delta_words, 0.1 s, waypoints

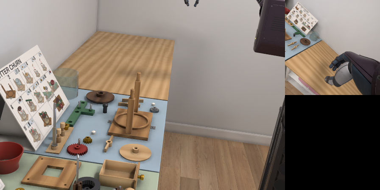R 285 263 1939, -1 100 -3, -100 -1 6, 24, tips 13 21 105, 18 58 106, 3 58 105, -10 58 102, -23 59 92. Base. Camera 710, 4 38 92, 99 -10 0

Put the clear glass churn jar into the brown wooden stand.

R right 2 cw 1t500500500i500500500m500499499r500501500l500500500 B513508529
